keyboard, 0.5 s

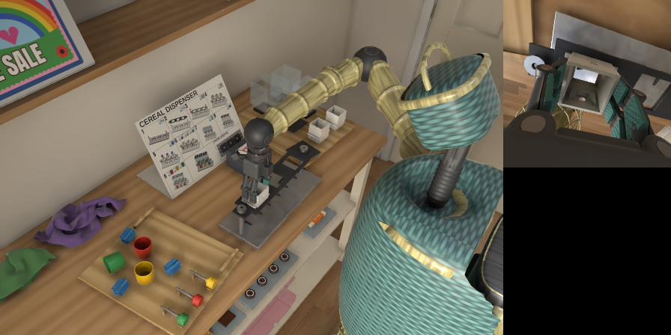R 47 1075 1072, 0 100 -1, 59 1 81, 59. Base. Camera 1229, 2 67 74, 100 -3 0

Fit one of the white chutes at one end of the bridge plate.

> f1 z14
